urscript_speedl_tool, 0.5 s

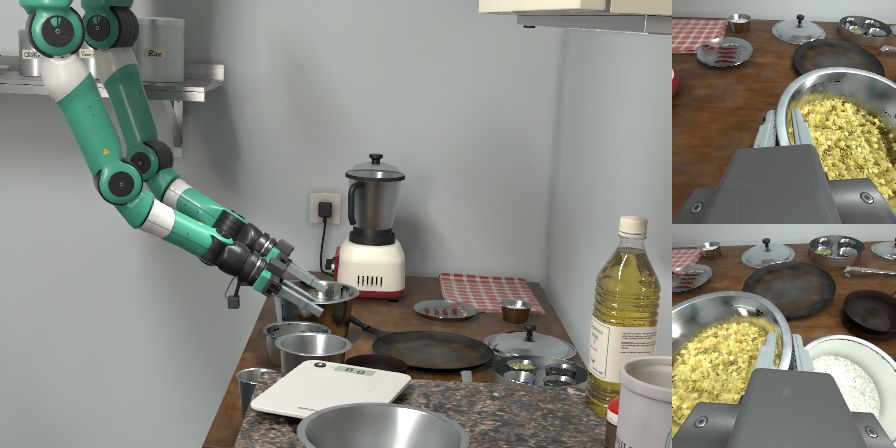R -16 592 2122, 87 50 3, -4 13 -99, 18. L -8 592 2294, 86 50 -11, -5 -13 -99, 18. Base. Camera 683, 1 19 98, 100 -4 0

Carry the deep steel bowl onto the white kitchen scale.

speedl(in_tool([0.139, -0.015, -0.060, -0.01, 0.01, 0.00]), a=5) # right
rq_move(254) # right
speedl(in_tool([0.137, 0.021, -0.061, 0.00, 0.00, 0.00]), a=5) # left
rq_move(255) # left
set_base([0.000, 0.000, 0.000])
